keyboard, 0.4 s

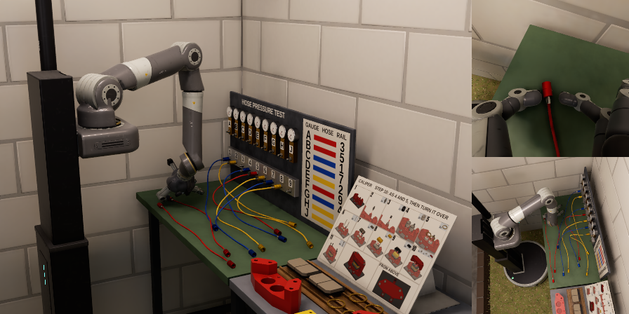R -268 810 2423, -35 71 61, 80 -11 59, 27, tips 0 -26 158, 30 122 159, 0 24 160, -30 125 156. Base. Camera 830, 0 26 97, 100 1 0

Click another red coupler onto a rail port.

> a1 f8 w2 x14 thumb 0 2 0 middle 0 -5 0
